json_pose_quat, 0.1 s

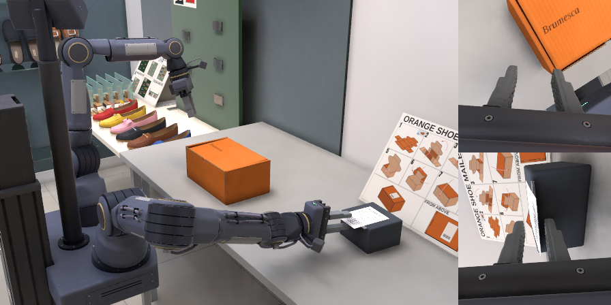R 548 -496 80, 98 -11 -14, -14 2 -99, 23. L 456 163 218, 17 -26 -95, -59 -80 11, 40. Base. Camera -317 -1330 738, 49 79 -37, 85 -53 -1
{"right": {"position": [0.548, -0.496, 0.080], "rotation": [0.437, -0.501, 0.564, -0.489], "gripper": 0.023}, "left": {"position": [0.456, 0.163, 0.218], "rotation": [0.098, 0.941, -0.300, 0.121], "gripper": 0.040}, "base": [0.000, 0.000, 0.000]}

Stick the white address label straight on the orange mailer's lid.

{"right": {"position": [0.552, -0.496, 0.081], "rotation": [0.437, -0.501, 0.565, -0.489], "gripper": 0.000}, "left": {"rotation": [0.099, 0.941, -0.300, 0.121]}}
